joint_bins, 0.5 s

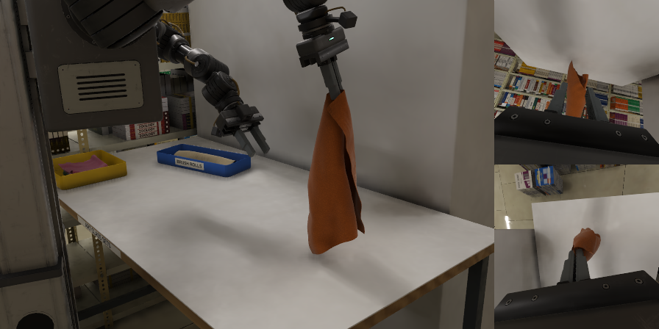R joints 121 1 -113 108 -71 9 73, 505 -56 360, 27 -12 -96, -84 -52 -18, 2. L joints 67 62 -101 128 -21 -11 63, 408 165 198, 24 -73 -64, 95 31 0, 35. Torso joints 858. Base. Camera 22 -938 514, 29 91 -29, 95 -32 -4

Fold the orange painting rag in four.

143 109 106 131 136 112 113 0 128 128 128 128 128 128 128 81 128 128 128 128
